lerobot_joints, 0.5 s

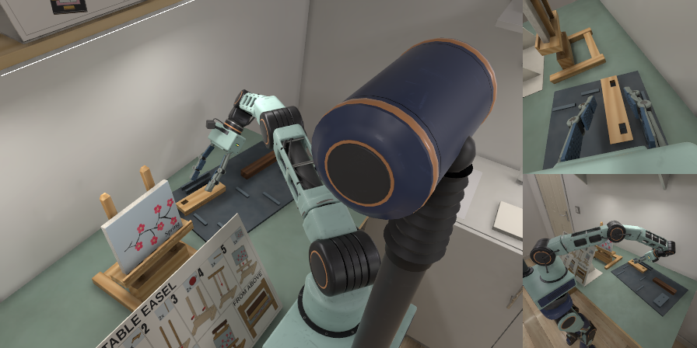R joints 36 73 -5 44 42 90 50, 595 -226 93, 10 69 -71, 99 -15 0, 63. Torso joints 435. Base. Camera -108 512 1003, 41 -63 -66, -82 -57 4
{"j1.pos": 36.2, "j2.pos": 73.0, "j3.pos": -5.0, "j4.pos": 44.4, "j5.pos": 42.0, "j6.pos": 90.0, "j7.pos": 49.6, "grip.pos": 46, "t1.pos": 434.7, "forward.pos": 0.0, "left.pos": 0.0, "turn_left.pos": 0.0}

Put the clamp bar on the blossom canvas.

{"j1.pos": 37.3, "j2.pos": 75.0, "j3.pos": -4.4, "j4.pos": 42.3, "j5.pos": 42.6, "j6.pos": 90.6, "j7.pos": 48.9, "grip.pos": 46, "t1.pos": 434.7, "forward.pos": 0.0, "left.pos": -0.1, "turn_left.pos": 0.0}
